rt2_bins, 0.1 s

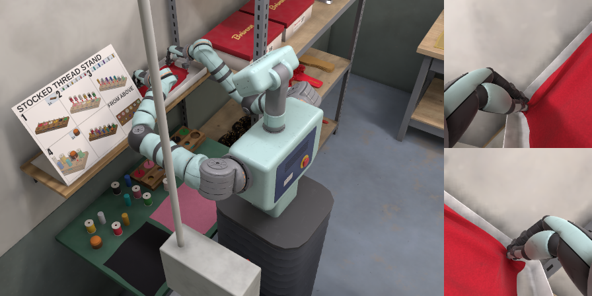R 658 -218 459, 48 13 -87, 88 -5 47, 0, tips 14 35 106, 19 43 106, 4 40 106. L 645 -28 460, 48 0 -88, -88 0 -48, 0, tips 12 -36 105, 18 -42 106, 3 -40 105. Base. Camera -525 885 1544, 45 -55 -71, -79 -62 -2

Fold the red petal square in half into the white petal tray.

0 130 128 126 128 129 129 255 128 128 128 128 128 128 128 128 128 130 128 126 128 129 128 255 128 128 128 128 128 128 128 128 128 128 128 128
